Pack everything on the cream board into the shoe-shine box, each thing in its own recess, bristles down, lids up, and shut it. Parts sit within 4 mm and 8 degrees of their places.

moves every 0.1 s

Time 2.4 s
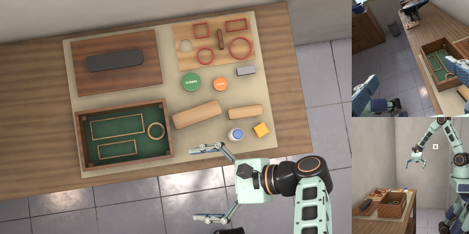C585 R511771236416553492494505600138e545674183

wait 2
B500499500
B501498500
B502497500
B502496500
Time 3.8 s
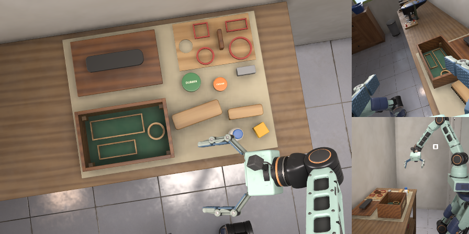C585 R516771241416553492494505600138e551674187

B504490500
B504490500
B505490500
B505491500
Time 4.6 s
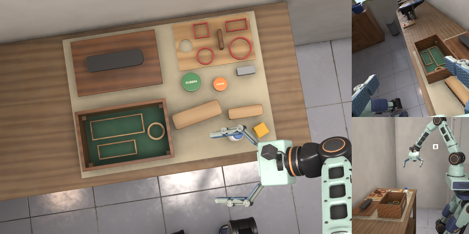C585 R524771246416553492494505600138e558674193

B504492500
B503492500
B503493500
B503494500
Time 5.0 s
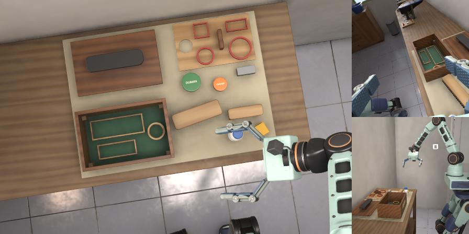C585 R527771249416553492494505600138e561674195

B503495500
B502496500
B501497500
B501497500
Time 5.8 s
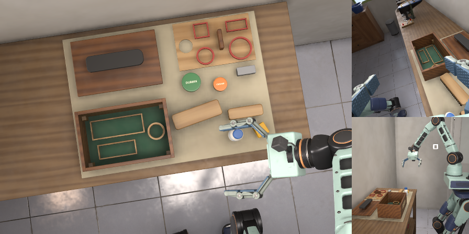C585 R528771250416553492494505600138e563674197

B501499500
hold
B501498500
hold
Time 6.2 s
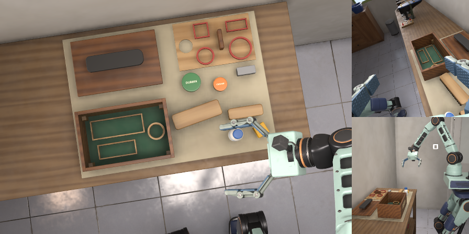C585 R529771251416553492494505600138e564674197

B501498500
B501497500
B501497500
B501497500
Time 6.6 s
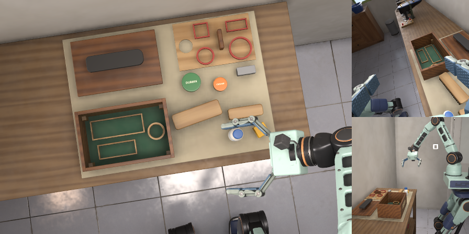C585 R530771251416553492494505600138e565674198

B501497500
B502497500
B502496500
B502496500
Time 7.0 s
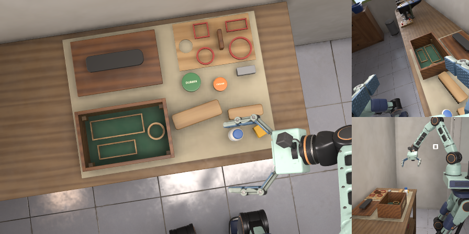C585 R531771252416553492494505600138e566674199

B502496500
B502496500
B502496500
B502495500
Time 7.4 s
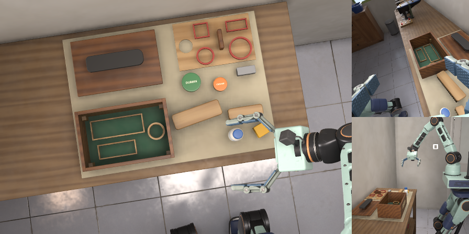C585 R533771254416553492494505600138e567674200

B502495500
B502495500
B502495500
B502495500
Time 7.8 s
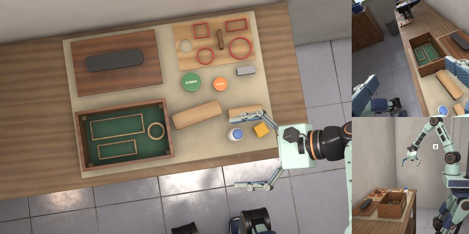C585 R535771255416553492494505600138e569674201

B502496500
B503496500
B503495500
B502495500
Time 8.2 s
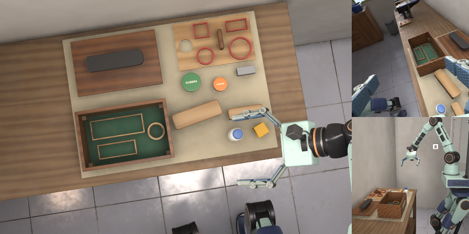C585 R536771257416553492494505600138e571674203

B502495500
B502495500
B502495500
B502496500
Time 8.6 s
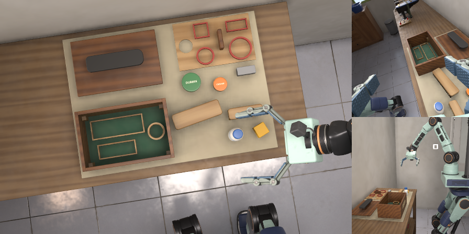C585 R538771258416553492494505600138e573674204

B502496500
B502496500
B502496500
B502496500
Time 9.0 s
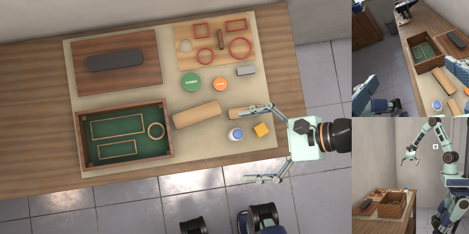C585 R540771259416553492494505600138e575674206

B501496500
B501497500
B501497500
B502497500
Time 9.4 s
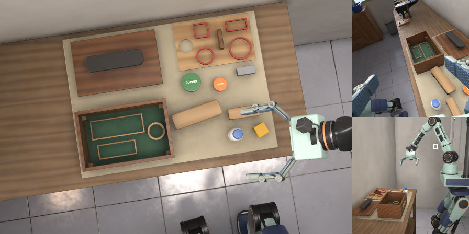C585 R541771260416553492494505600138e576674206

hold
B501498500
hold
B501498500
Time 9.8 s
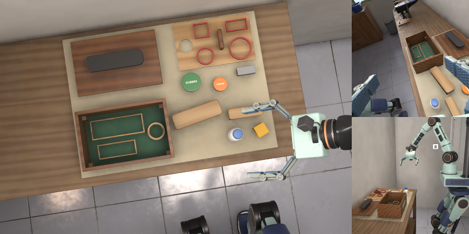C585 R542771261416553492494505600138e577674207

hold
hold
hold
B500499500
B502495501
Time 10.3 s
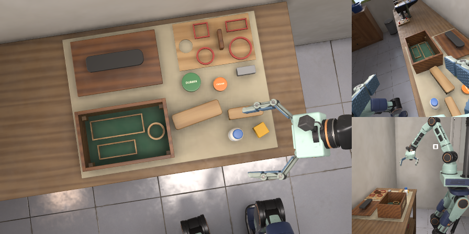C585 R542771261416553492494505600138e577674207

B506487501
B510479500
B512473500
B513472500
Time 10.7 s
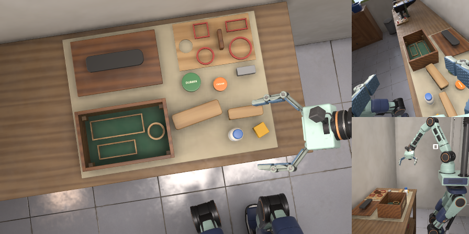C585 R549771267416554492494505600138e584674213

B513473500
B511476500
B508483500
B504491500
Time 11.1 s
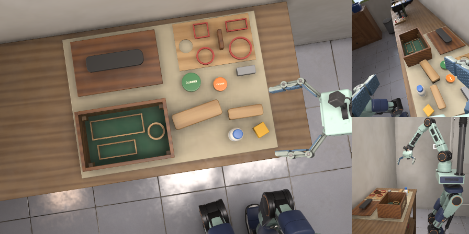C585 R559771274416553492493505600138e593674220

hold
hold
hold
hold
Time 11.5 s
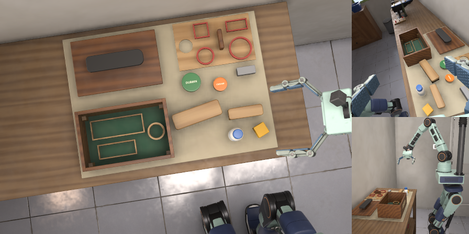C585 R559771274416553492493505600138e594674220

hold
R500502500
R500507500e500507500
R500514500e500514499
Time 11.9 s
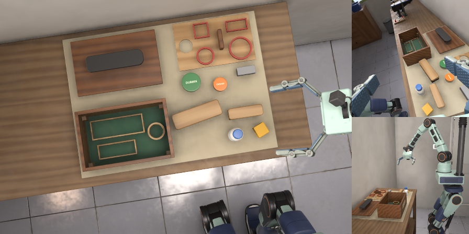C585 R559773274416553492493505600138e594675221

R500519500e500519500
R500524500e501522502
R500526500e501523503
R500522500e500521501
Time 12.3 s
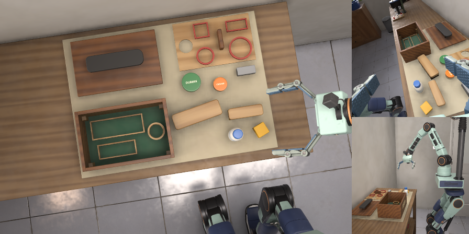C585 R559784274416553492493505600138e594684221

R500520500e500520500
R500519500e500520499
R500519500e500520499
R500519500e499520499
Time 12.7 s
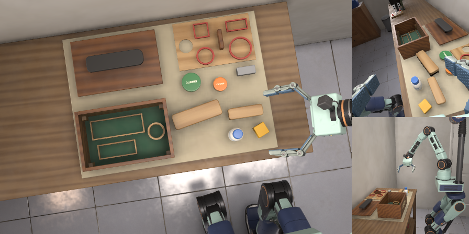C585 R559793274416553492493505600138e594693221

R500521500e500521500
R500521500e500521500
R500521500e500521500
R500520500e500520500
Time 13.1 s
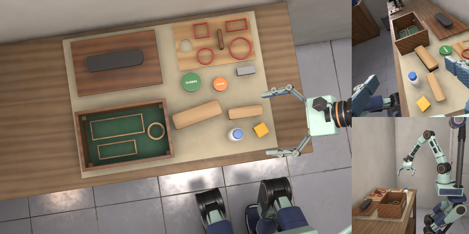C585 R559802274416553492493505600138e594702221

R500518500e499519499
R500513500e498517496
hold
hold
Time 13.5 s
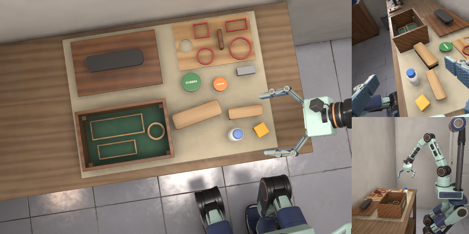C585 R559806274416553492494505600138e593709220

hold
hold
hold
R500497500
R499493499
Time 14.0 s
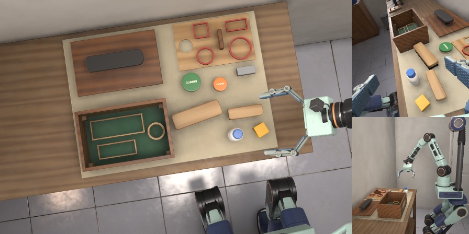C585 R559806274416553492494505600138e593709220

R493493496501501498500
R486499493501502495460
R480514491502504492460
R477527490503506490460
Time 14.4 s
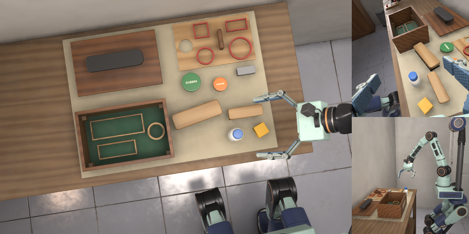C585 R553806271420559495497504600128e589705214

R480530491503506490460
R488525494502504492460
R494519496501502494460
R497512498500501497460
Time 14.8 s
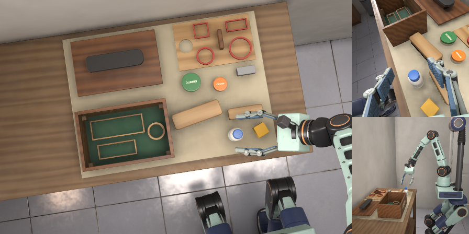C585 R547818268427568502504501600072e585703211

R499506499
hold
hold
hold
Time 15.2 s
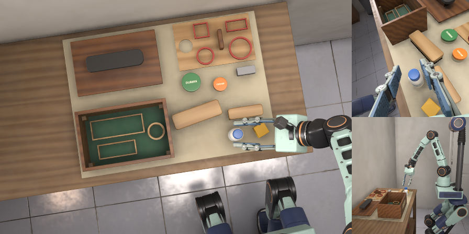C585 R547819268427569503504501600046e585704212

R500506501
R500513501501500500500
R500515501
R500513500
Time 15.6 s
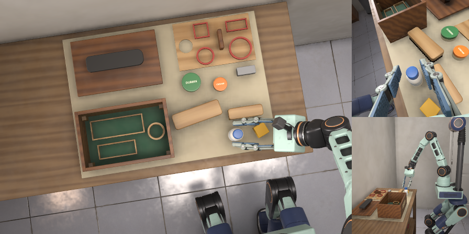C585 R547824268427569503504500600046e586705215

R501510500
R501507500
hold
R500501500
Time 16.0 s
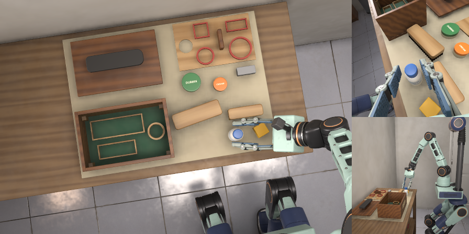C585 R547827268427569503504500600046e587706218

R500500500500500499460
R500501500500500500460
R500501500500500500460
R500500500500500500464
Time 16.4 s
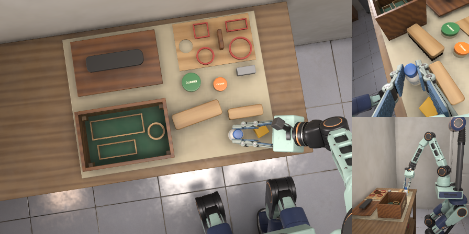C585 R547827268428569503504500600027e587706218

hold
R500500500
hold
hold
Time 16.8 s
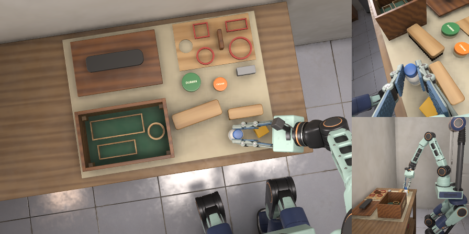C585 R547827268428569503504500600027e587706218

R500494500
R499487500
R494477500
R488469501500499500500
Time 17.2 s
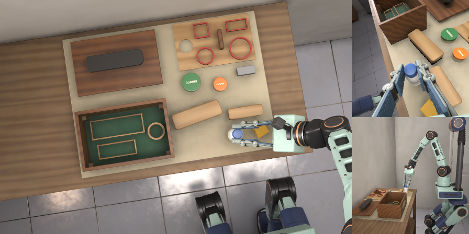C585 R545820268428569503504500600027e585704213

R476466502500496500500
R464468502500494500500
R457473503500494501500
R454475503500494501500
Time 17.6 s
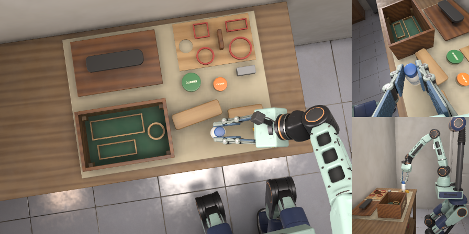C585 R529806269428569497496500600027e579701205

R452478503500494501500
R452481503500494501500
R452484503500494501500
R451487503500494501500
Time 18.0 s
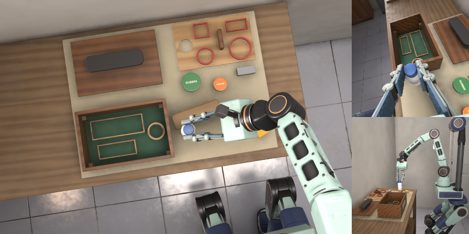C585 R507798270429569489486501599027e575701206

R449492503500494501500
R451501503501494500500
R464519503
R480536501500499501500
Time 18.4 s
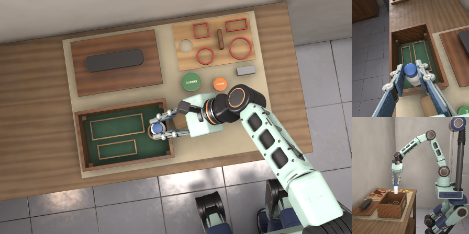C585 R489802271430570484478500598027e570704215

R493542501
R499539501
R501528500
R502517499
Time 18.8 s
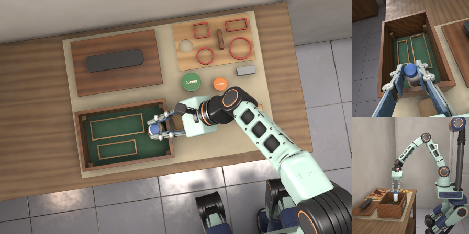C585 R488817272429569484478501598027e568710225

R501509499
R501503500
hold
hold
R500501500
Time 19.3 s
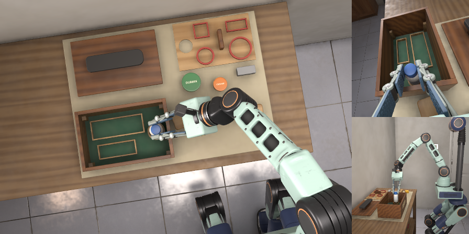C585 R488818271429569484479500598027e568710226

R499503500
R499504500
R499504500
R500504500
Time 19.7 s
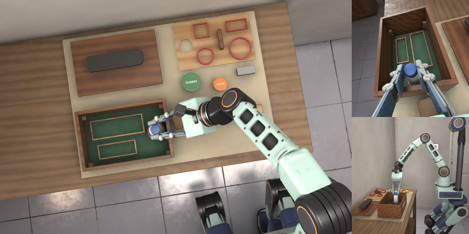C585 R487820271429569484479500598027e568711227

R500505500
R500508500
R500510500
R500508500
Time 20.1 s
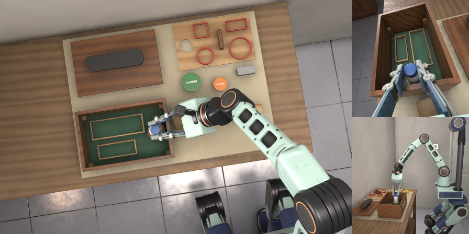C585 R487823271429569484479500598027e568712229

R501504500
R501502500
hold
hold
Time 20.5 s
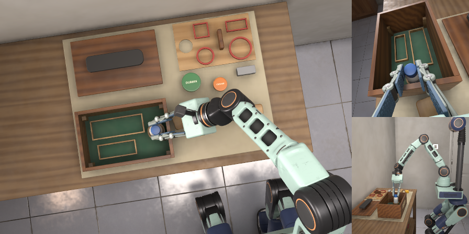C585 R488824271429569484479501598027e568713230

R500501500500500500510
hold
hold
hold
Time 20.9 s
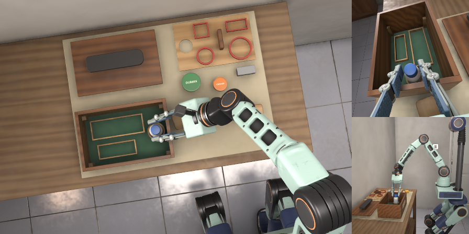C585 R488824271429569484479501598037e568713230

hold
hold
R500494500
R501486501
R507477503501499500500
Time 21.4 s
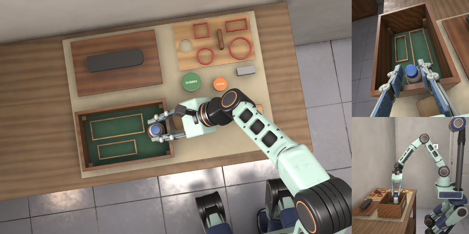C585 R488822272429569484479500598037e568712228

R515473506501498499529
R530483513500497498500
R544498518500495497500
R547513520500494497500
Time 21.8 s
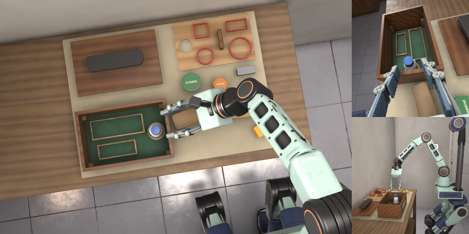C585 R500815277432571482474500597058e572710225

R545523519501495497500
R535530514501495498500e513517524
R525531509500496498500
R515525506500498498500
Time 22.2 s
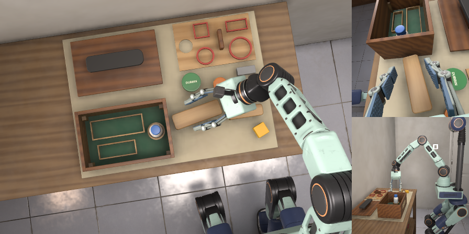C585 R516826283436574478467500594066e577717235

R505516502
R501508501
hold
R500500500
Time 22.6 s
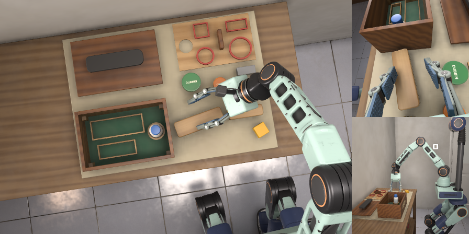C585 R518831284437574477467500594066e577719238

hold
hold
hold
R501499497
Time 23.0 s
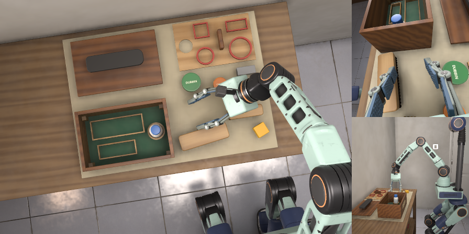C585 R518831284437574478467500594066e577719238

R502497492
R504494485
R506493480
R508497477
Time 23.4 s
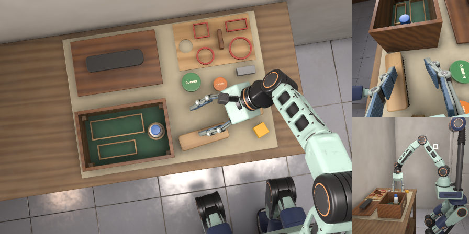C585 R519829278437574478467500594066e578715233

R507501479500501499500
R504505486
R502506493
R501505498
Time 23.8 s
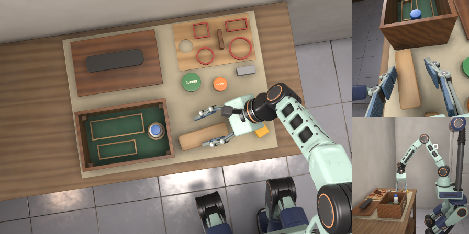C585 R522830272437575479468500595066e578712229

hold
hold
hold
R501497498
R501495496
